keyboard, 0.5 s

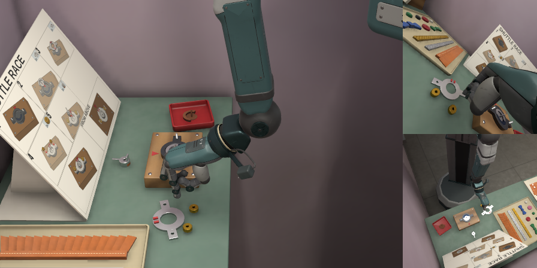R -82 813 893, -24 97 2, -97 -24 8, 0, tips 21 44 80, 18 46 124, 6 44 75. Base. Camera 861, -3 60 80, 100 4 0

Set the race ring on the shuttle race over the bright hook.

> d5 r5 s19 q2 l8
